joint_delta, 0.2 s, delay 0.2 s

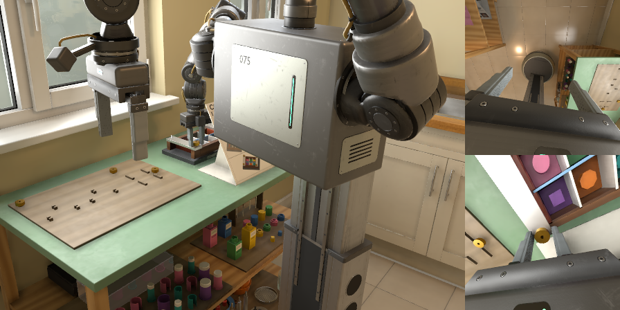R joints 75 135 -137 87 -33 13 -43, -162 -694 83, -1 0 -100, -100 5 1, 36. L joints 150 -3 -134 104 -29 49 -161, 456 34 452, 0 0 -100, 0 -100 0, 110. Torso joints 871. Base. Camera 716 633 693, -58 -72 -38, -79 62 2

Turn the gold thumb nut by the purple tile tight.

R438450431508630527071500 L499500500502500497501500 T502 B500500500
